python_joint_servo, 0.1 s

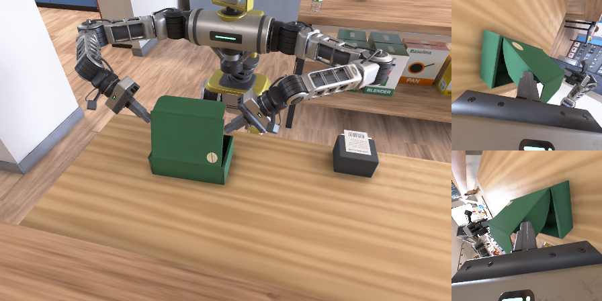R joints 89 55 -86 95 -50 62 -149, 474 -129 189, 2 76 -65, 0 -65 -76, 0. L joints 92 63 -91 112 -61 47 -128, 446 118 188, 19 -74 -64, 15 -62 77, 0. Torso joints 357. Base. Camera 1069 308 711, -69 -22 -68, -31 95 0
right.servo_j([1.557, 0.965, -1.507, 1.658, -0.871, 1.085, -2.599])
right.gripper.move(0.000)
left.servo_j([1.613, 1.096, -1.581, 1.956, -1.063, 0.828, -2.227])
left.gripper.move(0.000)
torso.move(0.357)
base.move(0.000, 0.000, 0.000)

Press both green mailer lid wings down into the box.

right.servo_j([1.522, 1.036, -1.541, 1.785, -0.884, 1.014, -2.598])
left.servo_j([1.593, 1.139, -1.638, 2.073, -1.125, 0.745, -2.186])
torso.move(0.358)
